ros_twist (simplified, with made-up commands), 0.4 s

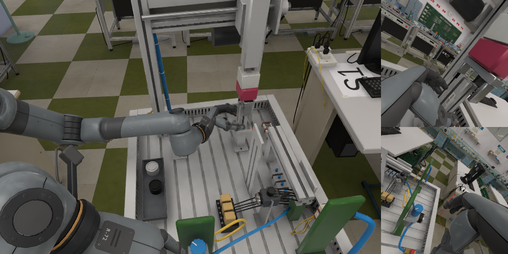R 516 2 334, 0 0 -100, 100 0 0, 96, tips 17 -13 122, 29 106 124, 6 107 125, -18 107 121. L 645 531 134, 91 27 -30, 28 -96 -1, 53, tips 17 -12 124, 27 -81 125, 6 -82 125, -13 -41 62. Camera 623 -122 770, -14 68 -72, 99 16 -4

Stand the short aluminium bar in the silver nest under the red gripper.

right_twist: {linear: {x: 0.000, y: 0.000, z: 0.000}, angular: {x: 0.00, y: 0.00, z: 0.00}}
right_gripper: {position: 0.096}
right_thumb: {thumb_x: 0.000, thumb_y: 0.000, thumb_z: 0.000}
right_index: {index_x: 0.000, index_y: 0.000, index_z: 0.000}
right_middle: {middle_x: 0.000, middle_y: 0.000, middle_z: 0.000}
right_ring: {ring_x: 0.000, ring_y: 0.000, ring_z: 0.000}
left_twist: {linear: {x: -0.106, y: -0.042, z: 0.046}, angular: {x: 0.00, y: 0.00, z: 0.00}}
left_gripper: {position: 0.076}
left_thumb: {thumb_x: 0.000, thumb_y: 0.013, thumb_z: 0.000}
left_index: {index_x: 0.000, index_y: -0.014, index_z: 0.000}
left_middle: {middle_x: 0.000, middle_y: -0.013, middle_z: 0.000}
left_ring: {ring_x: 0.001, ring_y: 0.000, ring_z: 0.007}
